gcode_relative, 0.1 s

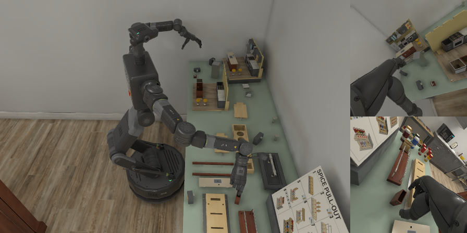R 325 -750 913, 0 1 -100, -52 -85 -1, 42, tips 15 8 124, 15 86 125, 6 43 74, -10 40 66, -22 39 60. L 470 413 1072, 0 0 -100, -99 17 0, 96, tips 15 26 115, 21 -119 116, 4 -120 117, -12 -119 114, -29 -116 93. Base. Camera -164 -1352 2124, 19 70 -69, 96 -29 -3

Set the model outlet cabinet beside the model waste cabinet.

T1 G91 G1 X-0.8 Y-5.2 Z-3.3 A-0.1 B0.0 C-1.8 S42.0
T2 G91 G1 X0.4 Y-0.2 Z-0.1
